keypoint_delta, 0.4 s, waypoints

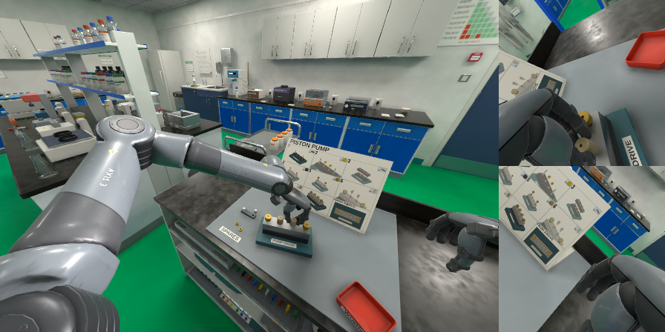R 444 359 224, 0 100 0, 40 0 92, 57, tips 17 10 124, 27 83 125, 6 84 125, -16 84 121. L 157 467 402, -8 100 0, -100 -8 -1, 13, tips 17 -31 123, 25 -61 124, 6 -61 124, -13 -42 57. Base. Camera 584, 0 52 85, 100 0 0

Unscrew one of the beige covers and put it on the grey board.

R500500500t500500500i500500500m500500500r500500500 L498503506520501476486499498t502484494i499508497m500509497r500501501 B500500500
